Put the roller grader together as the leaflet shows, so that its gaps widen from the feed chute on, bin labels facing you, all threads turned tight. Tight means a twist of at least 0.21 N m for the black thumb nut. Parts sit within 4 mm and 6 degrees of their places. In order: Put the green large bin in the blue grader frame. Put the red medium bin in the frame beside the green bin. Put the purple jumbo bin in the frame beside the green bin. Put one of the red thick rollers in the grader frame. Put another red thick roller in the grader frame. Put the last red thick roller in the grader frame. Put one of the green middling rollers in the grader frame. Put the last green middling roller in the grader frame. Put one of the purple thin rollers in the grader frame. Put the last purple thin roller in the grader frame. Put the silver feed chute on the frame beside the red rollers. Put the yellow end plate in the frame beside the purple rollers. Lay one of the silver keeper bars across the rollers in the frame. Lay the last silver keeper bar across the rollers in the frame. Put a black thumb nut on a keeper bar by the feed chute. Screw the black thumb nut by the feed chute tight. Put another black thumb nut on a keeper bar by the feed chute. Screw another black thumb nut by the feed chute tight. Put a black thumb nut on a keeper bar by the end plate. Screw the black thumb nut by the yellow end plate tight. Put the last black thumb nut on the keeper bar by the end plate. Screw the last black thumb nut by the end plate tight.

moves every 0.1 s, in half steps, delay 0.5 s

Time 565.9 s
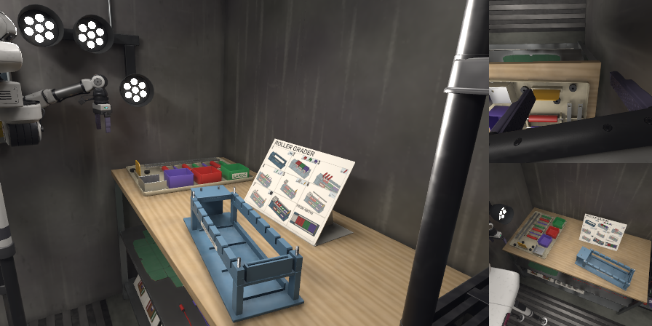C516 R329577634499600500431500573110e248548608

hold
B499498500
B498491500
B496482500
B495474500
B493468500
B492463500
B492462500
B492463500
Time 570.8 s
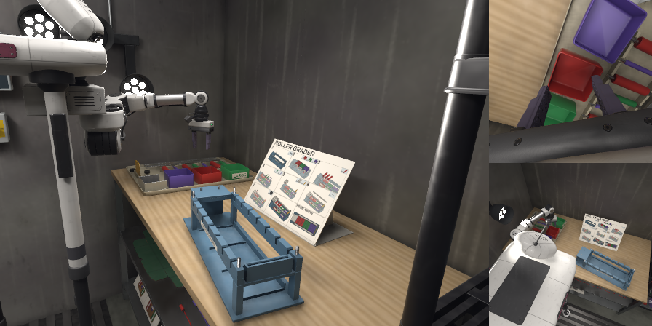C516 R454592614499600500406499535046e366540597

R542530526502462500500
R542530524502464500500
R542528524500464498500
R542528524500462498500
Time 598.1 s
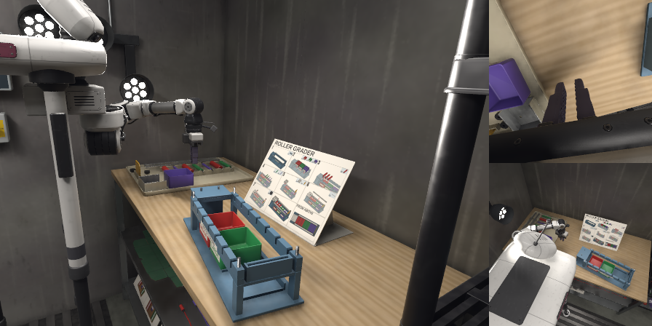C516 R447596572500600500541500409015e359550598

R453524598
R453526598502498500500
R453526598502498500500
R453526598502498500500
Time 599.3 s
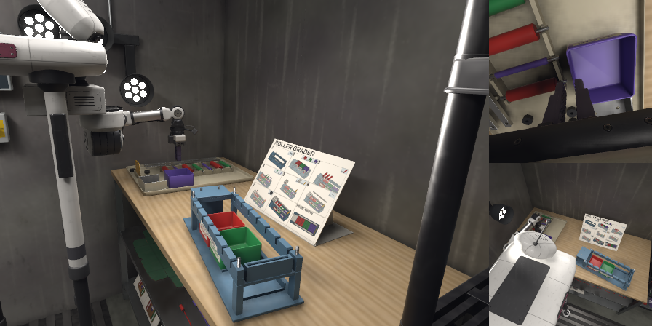C516 R421609626500600500544500410015e339560590

R510550499500504502500
R508548499500504500500
R504540498e504530500
R502536498e498524498
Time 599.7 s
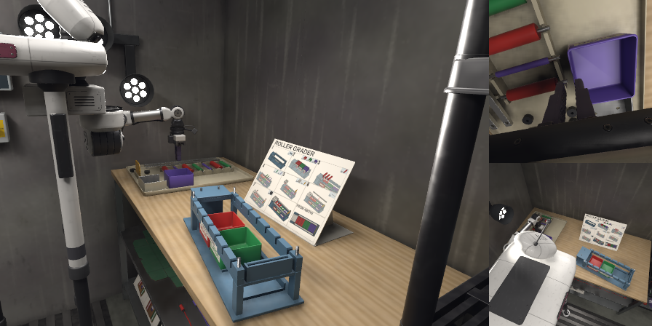C516 R421609626500600500544500410015e339560590

R500530500e498518498
hold
hold
hold
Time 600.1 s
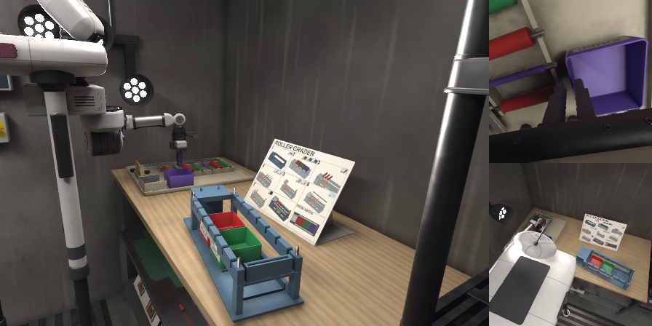C516 R423619626499600500542500409015e340565591

R500500500500500500486
hold
hold
hold
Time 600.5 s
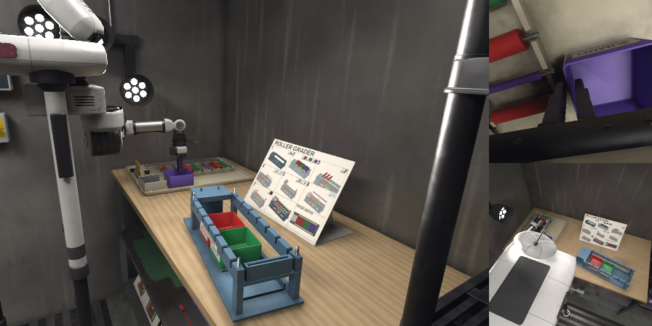C516 R423624625500600500541500409015e340568590

hold
hold
hold
hold
R500460500
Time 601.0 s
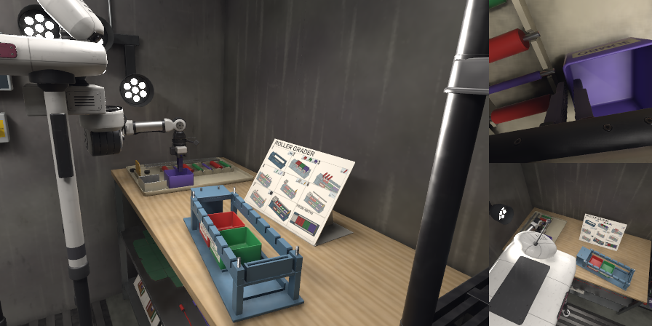C516 R423624625500600500542500409003e340568590

R500424498
R503410488
R510426477500502500500
R515448465500514500500
R518468455498526500500
R526476436498534500500
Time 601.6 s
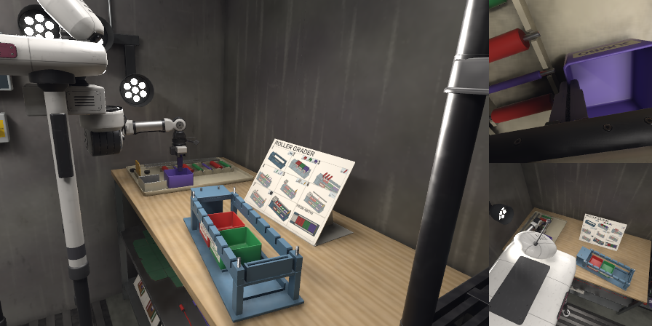C516 R423618626500600500542500409003e340564591

R533476421500538500500e514474505
R538474409500540500500e514454503
R539476407500540500500
R537476407498540502500
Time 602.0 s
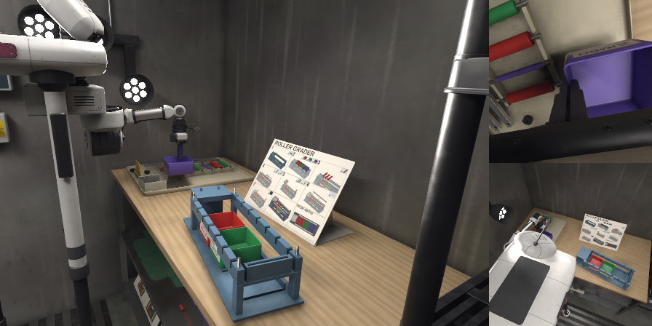C516 R426605620500600500536500407003e341558591

R539474407498540500500
R539474407498540500500
R539476407498540500500
R538476409500540500500
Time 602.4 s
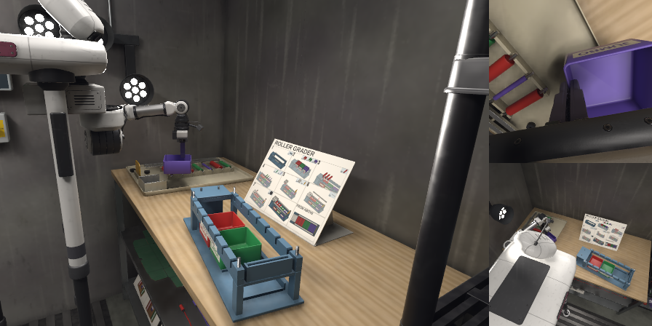C516 R432600603500600501509501400003e344551592

R538474409500540500500
R539474407498540500500
R539474407498540500500
R539476407498540500500
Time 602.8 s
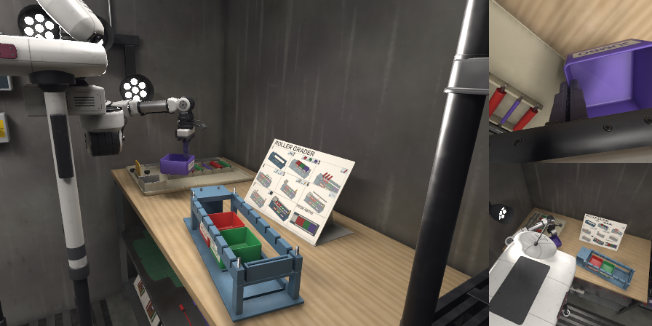C516 R440595584500600500480500402003e353547595

R537476407500540500500
R537476407500538500500
R539476407498538500500e601484497
R539480407498540502500
